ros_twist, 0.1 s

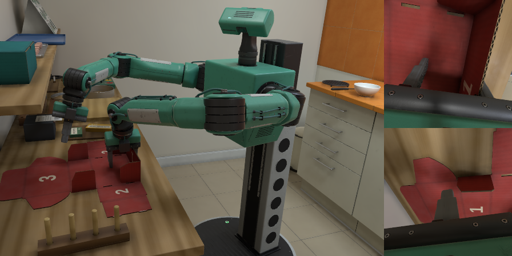R 736 -112 85, 29 9 -95, -94 19 -27, 0. L 574 14 17, -5 -23 -97, -99 17 1, 69. Base. Camera 916 1039 538, -48 -80 -34, -86 50 4

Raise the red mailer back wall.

right_twist: {linear: {x: 0.005, y: 0.007, z: -0.053}, angular: {x: 0.05, y: 0.15, z: 0.00}}
right_gripper: {position: 0.000}
left_twist: {linear: {x: 0.000, y: 0.000, z: 0.000}, angular: {x: 0.00, y: 0.00, z: 0.00}}
left_gripper: {position: 0.070}
cmd_vel: {linear: {x: 0.000, y: 0.000}, angular: {z: 0.00}}
